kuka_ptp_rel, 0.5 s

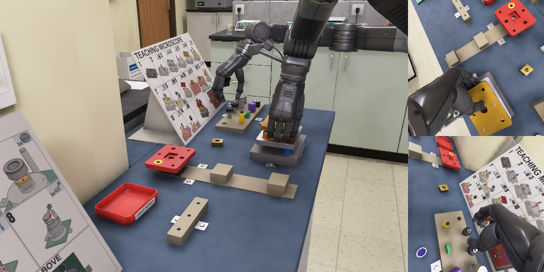R joints 88 37 -78 72 90 -60 -13, 628 -172 89, 0 0 -100, 71 71 0, 40, tips 15 19 124, 24 74 125, 6 74 125, -10 40 66, -22 39 59. L joints 135 13 -132 111 113 -55 173, 430 39 90, 16 -53 -83, 0 -84 54, 36, tips 15 -21 124, 21 -72 125, 4 -72 125, -13 -73 121, -27 -75 109. Torso joints 255. Base. Camera 265 906 439, 36 -84 -40, -92 -38 -2

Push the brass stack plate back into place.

R: PTP_REL {A1 0.07, A2 0.06, A3 0.01, A4 0.13, A5 -0.02, A6 -0.04, A7 0.09}
R: GRIP(40.1)
L: PTP_REL {A1 1.61, A2 -1.48, A3 -0.82, A4 0.03, A5 0.94, A6 0.34, A7 -0.38}
L: GRIP(36.0)
